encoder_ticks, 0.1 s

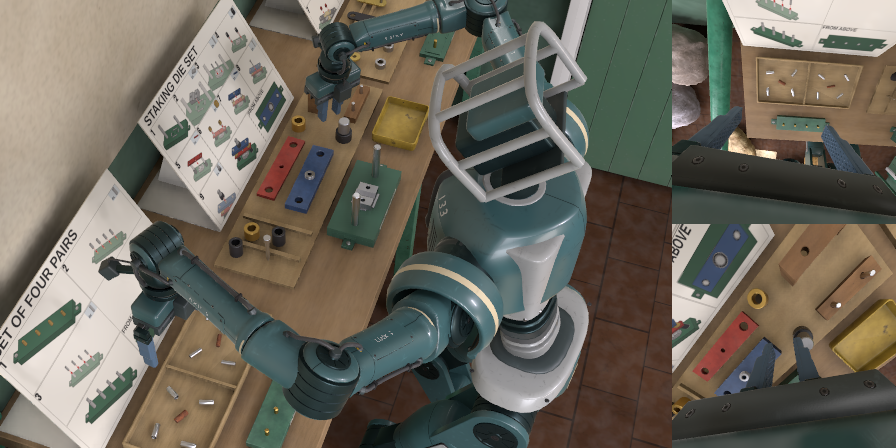R joints 101 51 -105 95 -90 80 -111, 508 -281 99, 9 -5 -99, -43 -90 0, 26. L joints -19 119 28 92 118 -95 15, 411 436 282, 0 0 -100, 0 -100 0, 110. Torso joints 385. Base. Camera -191 1102 1608, 28 -57 -77, -89 -46 2
3192,2630,849,3130,1027,2963,785,26,1832,3404,2365,3091,3388,968,2216,110,385,0,0,2048

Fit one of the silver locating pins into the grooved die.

3223,2713,810,3196,955,2939,836,26,1832,3403,2365,3092,3387,969,2216,110,386,0,0,2048
